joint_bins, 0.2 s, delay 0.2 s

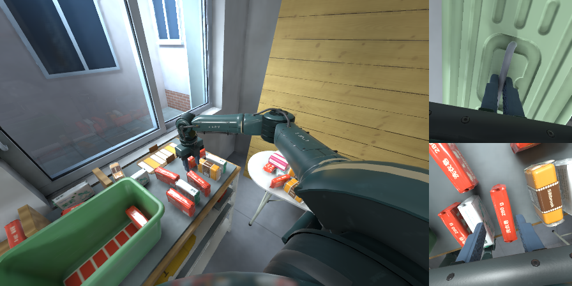R joints 82 40 -90 80 -95 84 29, 534 -236 160, -1 0 -100, 19 -98 0, 49. L joints 135 99 -118 112 -98 96 -57, 364 500 300, 23 9 -97, -92 -32 -24, 9. Torso joints 485. Base. Camera 101 -51 610, 66 -47 -58, -58 -82 0

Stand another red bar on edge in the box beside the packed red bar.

121 131 126 130 125 121 126 113 128 128 128 128 128 128 128 0 128 128 128 128
